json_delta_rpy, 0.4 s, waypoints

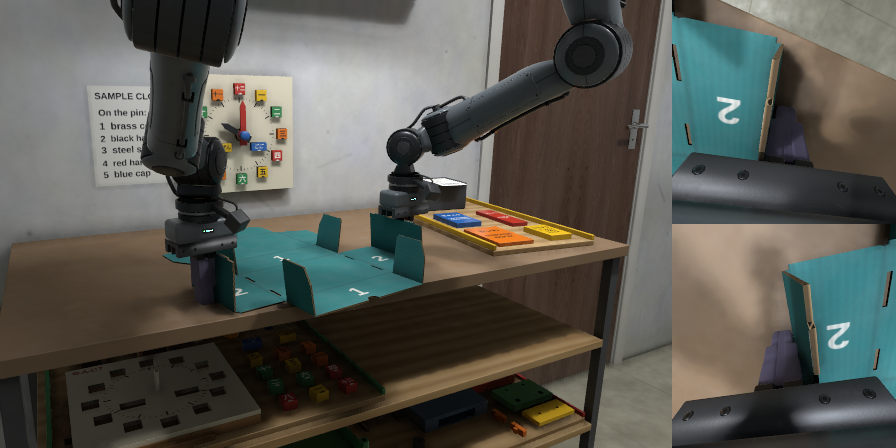R 298 -208 13, 0 1 -100, -6 100 1, 0. L 272 224 12, 0 0 -100, -7 100 0, 0. Base. Camera -490 515 314, 79 -56 -23, -57 -82 1

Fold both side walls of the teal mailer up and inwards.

{"right": {"position": {"x": -1.0, "y": 5.6, "z": 0.0}, "rotation": {"roll": 0.1, "pitch": 0.0, "yaw": 0.0}}, "left": {"position": {"x": -0.7, "y": -4.4, "z": 0.0}, "rotation": {"roll": -0.1, "pitch": -0.1, "yaw": 0.0}}, "base": {"forward": -0.3, "left": -0.2, "turn_left": 0.0}}
